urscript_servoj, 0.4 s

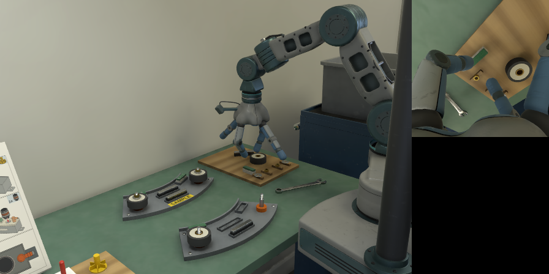R joints 54 -76 26 97 1 56 101, 542 17 89, 3 0 -100, 18 -98 0, 35, tips 0 -27 158, 124 0 139, 0 27 157, -124 0 138. Torso joints 564. Camera -448 787 582, 80 -49 -34, -53 -85 -4
servoj([0.9458, -1.3295, 0.4495, 1.6967, 0.0168, 0.9710, 1.7607])
rq_move(199)
set_thumb([0.000, -0.027, 0.158])
set_index([0.124, 0.000, 0.139])
set_middle([0.000, 0.027, 0.157])
set_ring([-0.124, 0.000, 0.138])
set_torso([0.564])

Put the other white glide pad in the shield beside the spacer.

servoj([0.9375, -1.3063, 0.4818, 1.6877, -0.0047, 0.9692, 1.7682])
set_thumb([0.000, -0.027, 0.157])
set_index([0.124, 0.000, 0.138])
